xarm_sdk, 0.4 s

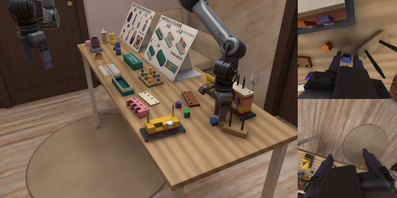R 390 43 1110, 0 0 -100, 0 -100 0, 94. L 47 656 861, 0 0 -100, 81 59 0, 40. Base. Camera 937 906 1481, -71 -48 -51, -53 84 -5
right.set_servo_cartesian([389.7, 42.6, 1109.6, 180.0, 0.0, 0.0])
right.set_gripper_position(850)
left.set_servo_cartesian([47.4, 655.8, 860.9, -179.9, 0.2, 126.1])
left.set_gripper_position(357)
base.move(0.0, 0.0, 0.0)

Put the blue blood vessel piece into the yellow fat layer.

right.set_servo_cartesian([389.6, 42.3, 1109.6, 180.0, 0.0, 0.0])
left.set_servo_cartesian([48.0, 656.9, 835.4, -180.0, -0.2, 126.1])
left.set_gripper_position(149)
base.move(0.2, -0.1, 0.0)
